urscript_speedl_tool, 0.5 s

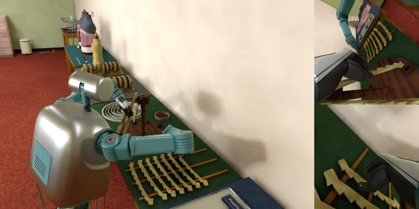R 186 901 1161, 0 100 0, 91 0 42, 32, tips 15 23 124, 21 70 125, 4 71 125. L -155 737 1349, 31 93 22, -67 4 74, 2, tips 16 -38 125, 21 -56 126, 4 -55 126. Base. Camera 950, 2 44 90, 100 -4 0

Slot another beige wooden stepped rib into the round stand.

speedl(in_tool([-0.001, 0.001, 0.036, 0.00, 0.00, 0.00]), a=5) # right
rq_move(170) # right
set_thumb([0.000, 0.000, 0.000]) # right
set_index([0.000, 0.000, 0.000]) # right
set_middle([0.000, 0.000, 0.000]) # right
speedl(in_tool([0.002, 0.001, 0.002, -0.03, 0.02, 0.08]), a=5) # left
rq_move(255) # left
set_thumb([0.000, 0.000, 0.000]) # left
set_index([0.000, 0.000, 0.000]) # left
set_middle([0.000, 0.000, 0.000]) # left
set_base([0.000, 0.000, 0.000])
